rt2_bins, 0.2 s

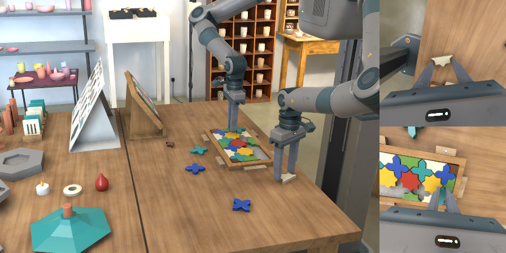R 370 -100 43, 0 -1 -100, 0 -100 1, 19. L 310 254 22, -1 0 -100, 90 43 0, 61. Base. Camera 893 1299 683, -22 -89 -40, -97 24 1

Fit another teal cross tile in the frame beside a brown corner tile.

0 128 129 125 128 128 128 255 128 128 126 128 128 128 134 128 128 128
